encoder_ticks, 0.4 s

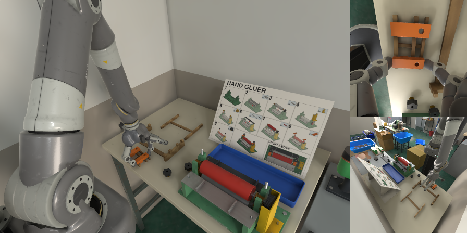R joints -22 32 8 128 -22 22 48, 422 202 878, 2 0 -100, 99 -15 3, 62, tips 0 -45 176, 30 124 157, 0 41 178, -30 125 157. Torso joints 818. Base. Camera 16 -368 1518, 64 54 -55, 59 -80 -10
1793,2415,2141,3507,1802,2302,2589,62,0,-45,176,30,124,157,0,41,178,-30,125,157,818,0,0,2048

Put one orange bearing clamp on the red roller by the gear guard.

1795,2411,2143,3507,1802,2306,2587,44,0,-15,168,30,111,168,0,-2,163,-30,111,167,818,0,0,2048
